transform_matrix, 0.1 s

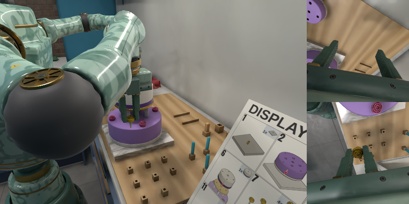R 344 -256 184, 0 0 -100, 100 9 0, 22. L 451 194 193, 5 -18 -98, 94 34 -1, 80. Base. Camera 256 -721 431, 29 87 -40, 95 -32 -1
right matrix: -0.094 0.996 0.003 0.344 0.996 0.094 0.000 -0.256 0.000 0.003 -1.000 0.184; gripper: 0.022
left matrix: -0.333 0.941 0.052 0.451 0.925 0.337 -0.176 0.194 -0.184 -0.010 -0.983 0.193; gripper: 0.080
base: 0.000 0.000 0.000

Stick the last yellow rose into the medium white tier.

right matrix: -0.096 0.995 0.000 0.349 0.995 0.096 0.003 -0.222 0.003 0.000 -1.000 0.223; gripper: 0.001
left matrix: -0.333 0.941 0.052 0.451 0.925 0.337 -0.177 0.195 -0.184 -0.011 -0.983 0.193
